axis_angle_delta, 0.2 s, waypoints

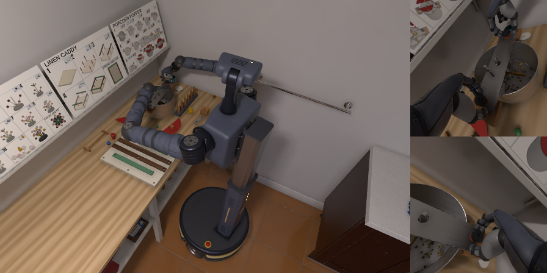R 700 -284 1001, 0 -1 -100, 100 8 0, 36, tips 15 21 124, 24 72 125, 6 72 126, -10 41 64, -21 39 58. L 634 -36 1002, 0 0 -100, -90 43 0, 37, tips 15 -21 125, 24 -72 126, 6 -72 126, -10 -40 63, -22 -40 56. Base. Camera -334 761 2090, 36 -56 -75, -79 -60 7

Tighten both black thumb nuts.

right position: 0.0 -0.1 0.1; rotation: 0.03 -0.01 1.00 20.8; thumb: 0.0 -0.1 0.0; index: 0.0 0.0 0.0; middle: 0.0 0.0 0.0; ring: 0.0 0.0 0.1; little: 0.0 0.0 0.1
left position: 0.0 -0.1 0.0; rotation: 0.01 0.00 1.00 20.8; gripper: 3.6; thumb: 0.0 0.1 0.0; index: 0.0 0.0 0.0; middle: 0.0 -0.1 -0.1; ring: 0.0 0.0 0.2; little: 0.1 0.0 0.1
base: 0.0 0.0 0.0
